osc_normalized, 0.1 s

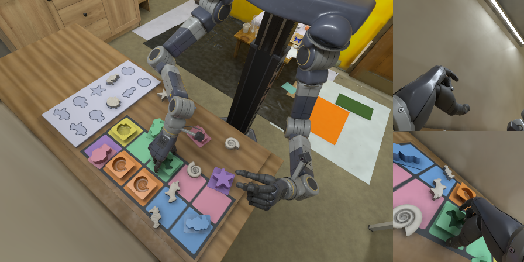R 598 -18 33, -1 0 -100, 100 1 -1, 57, tips 15 -2 124, 15 95 125, 6 44 73, -10 40 63, -21 39 58. L 567 245 247, 38 -92 0, -66 -27 -70, 45, tips 15 -6 124, 15 -88 125, 6 -43 74, -10 -40 66, -21 -40 59. Base. Camera 812 249 783, -45 -30 -84, -63 78 6

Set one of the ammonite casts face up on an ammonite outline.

[0.000, 0.004, 0.062, 0.000, 0.000, 0.000, -0.18, 0.000, 0.000, 0.000, 0.000, 0.000, 0.000, 0.000, 0.000, 0.000, 0.000, 0.000, 0.009, 0.000, 0.000, 0.000, 0.000, 0.000, 0.000, 0.000, 0.000, 0.000, 0.05, 0.000, 0.000, 0.000, 0.000, 0.000, 0.000, 0.000, 0.000, 0.000, 0.000, 0.000, 0.000, 0.000, 0.000, 0.000, 0.000, 0.000, 0.000]
